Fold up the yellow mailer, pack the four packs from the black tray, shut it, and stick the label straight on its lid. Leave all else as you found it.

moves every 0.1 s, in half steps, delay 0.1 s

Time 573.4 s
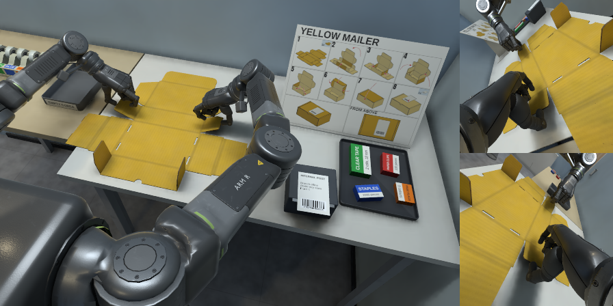C551 R495666421493600502403493522029t517516607i517576607m506544574r490540566l479539560e526611342 L423666436508600499403508522029t516484607i517424608m506457574r490460566l479461560e365623376

R470478505 L525480492
R468480504 L529480491
R466484506t499504498 L532484489
R468490504 L531488491
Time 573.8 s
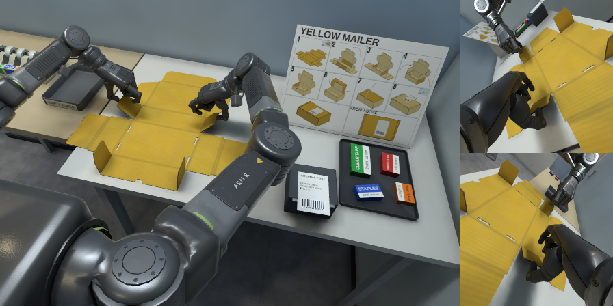C551 R491662421493600502403493522028t516517607i517576607m506544574r490540566l479539560e526609343 L426662436508600499403508521027t516482606i517424608m506457574r490460566l479461560e366622377

R470494505t499503499 L529494491
R470498505 L529498493e512494503
R467498506 L531500491
R467500506t499499501 L531502491t500501501
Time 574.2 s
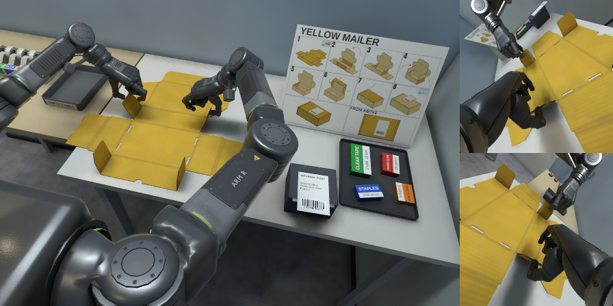C551 R486659422493600502403492522024t516521605i517576607m506544574r490540566l479539560e524608344 L431659434508600499403508522025t516480605i517424608m506457574r490460566l479461560e368620377

R469504507t499498501 L529504491t500502501
R466508506t499497501 L534508490t500503501
R461510509 L540512490t500503501
R463514507t499496501e481502512 L535516490t501503502
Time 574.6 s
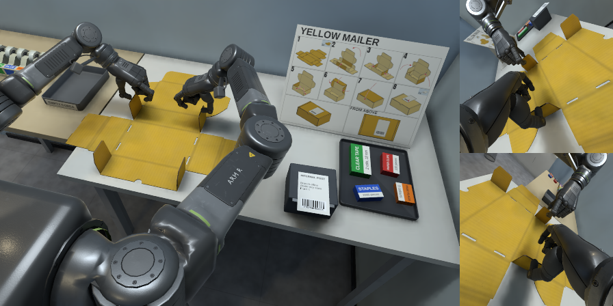C551 R480658424493600502403492522024t516521605i517576607m506544574r490540566l479539560e521608346 L437658433508600499403508522024t516480605i517424608m506457574r490460566l479461560e371620378

R474516506t500497501i500498500e483502508 L525518492t501502501i500502500
R485524502t500498501e488508505 L514524495
R490534499t500501500i500496499m500500498r500500499l500500498e487516503 L509536496t500499500i500505499m500500498r500500499l500500499
R488538499m500500497r500500497 L510540494m500500497r500500497l500500497
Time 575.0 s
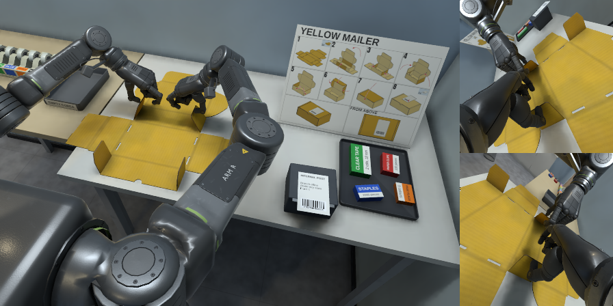C551 R475661425493600502403493522025t516519606i517575607m506544574r490540566l479539560e518609348 L443661432508600499403508522024t516480606i517425608m506457574r490460566l479461560e375621377

R493542496t501504499i500497499m500500497l501500497 L506542493t500496499m500500497
R495546497t501503500i500497500m500500497r500500497 L503546495500500500500t500497500i500502500m500500497r500500497
R497548497r500501498l500501498 L501546496i500502500r500499498l500499498
R498534500t500502500i500498500m500500498 L500534498t500497500i500503500
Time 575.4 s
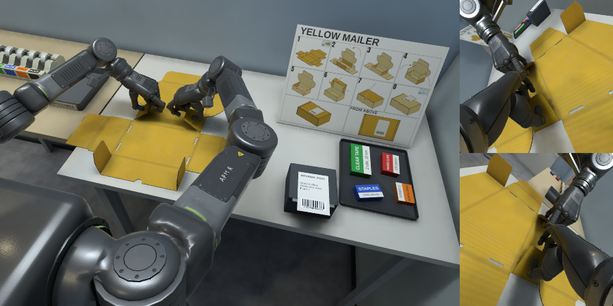C551 R473669425492600502403492522020t516523605i517571606m506544571r490540563l479539557e515613348 L444669432508600498403508522019t516477605i517429607m506457571r490460563l479461557e377624376

R500516498t500503500i500497500r500501499 Lt501497500i501503499m500499498r500499499
R499484498t501504500i501496499m500500497r500501498l500500498 L500486498t501501501i500499501m500500503r500500503l501501503
R497462497m500500497r500500498 L500462498t500504501i499497501m500500505r500501505l501501504
R505440497t500501500i500499500m500500499r500500499 L494440499t500506501i499495501
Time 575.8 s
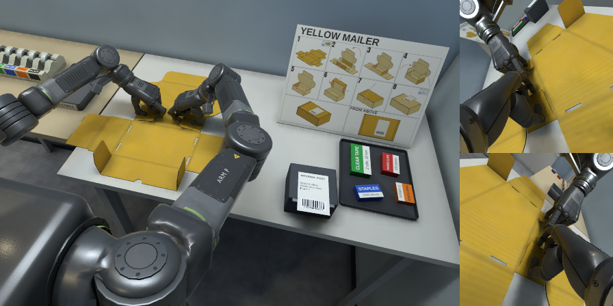C551 R473673425492600502403492522015t517526605i517568607m506544569r490541561l478540555e514615348 L444673432508600498403508522015t517474605i517431607m506456569r490459562l479460556e378625375

R514430495t500498501i500502501m500500504r500500502l500500502 L485430500t500504501i500498500l500500502
R530426489t499491501i498509501m500500506r499500504l501499504e535464492 L469428500t499506501i499496500
R542428480t500495501i500503501m500500506e545464485 L452428500t500502500i500498500
R561446456t499493501i499506501r500500502l501499503e569476464 L424446489t499502500i499497500
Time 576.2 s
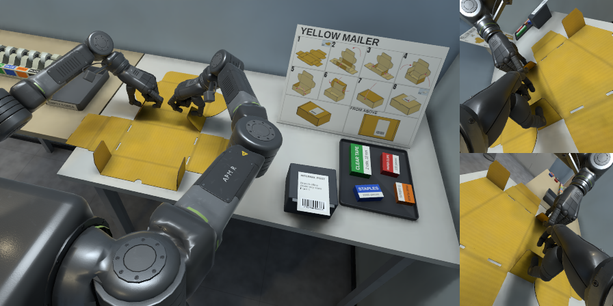C551 R475661425492600502403492521016t517525606i517569607m506544570r490541562l478540556e519610347 L442662432508600498403508522023t517480607i517427608m506457574r490460566l479461560e374622377

R573468432t499496500i499504500r500500502l500500502e586492439 L404468471i500498500
R582490412e596502421 L387492457t500501500
R581500407t500498500 L386500452e389524466
R583516408i500501500r500499501 L386516454
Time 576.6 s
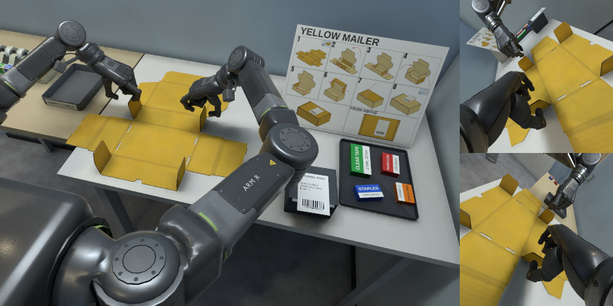C551 R488654414493600503403492522026t516518606i516575607m506544574r490541565l479539559e535607336 L425654428508600499403508522027t516482607i516424608m506457574r490460566l479461560e358624375

R582530414 L389530459
R580546421 L395546465
R574554430 L403554469
R559550445 L422550476
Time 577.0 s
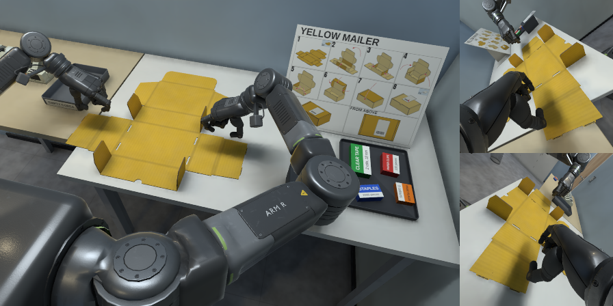C551 R504659398492600502403492522027t516518607i516576607m506544574r490540566l479539560e548609320 L404660420508600499403508522028t516483607i516424608m506457574r490460566l479461560e338629366

R546540458 L441540481
R527522476 L465522491
hold
hold
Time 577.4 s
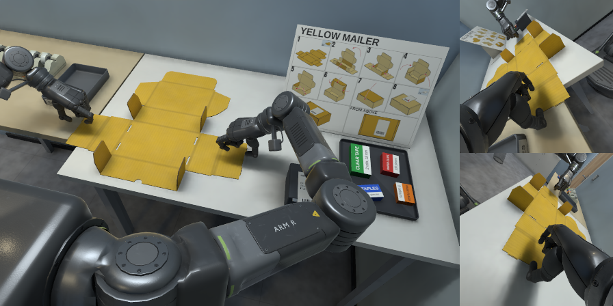C551 R514668389492600502403492522028t516518607i516576607m506544574r490540566l479539560e552612311 L392668416508600498403508522028t516483607i516424608m506457574r490460566l479461560e330631359

L500498498
hold
R499504498 L501504496
R500520498e499502504 L500522498
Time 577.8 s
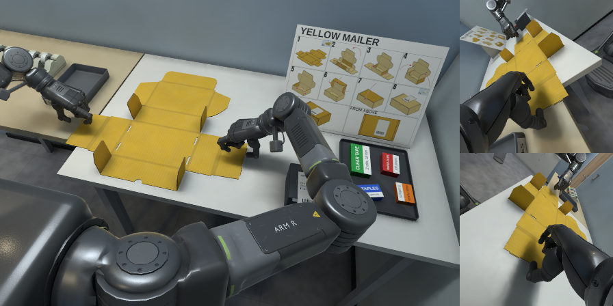C551 R514668389492600502403492522028t516518607i516576607m506544574r490540566l479539560e552612311 L392668416508600498403508522028t516483607i516424608m506457574r490460566l479461560e330631359

R500536498 L503536497
R498540500 L505540497
R492532500 L509530496
R485518500 L514518495
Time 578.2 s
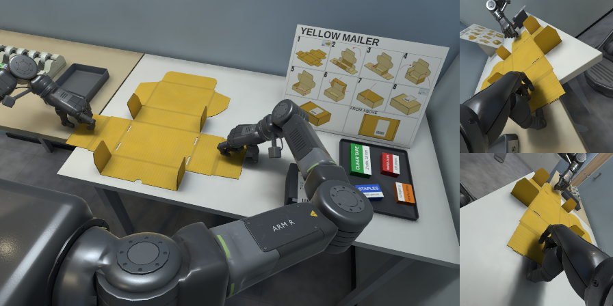C551 R514674389492600502403492521028t516518607i516576607m506544574r490540566l479539560e552613312 L393674416508600498403508522028t516483607i516424608m506457574r490460566l479461560e331634358

R483500502 L516500494
R485482500 L514484493
R489468501 L513468497
R485454502 L516454496t500498499
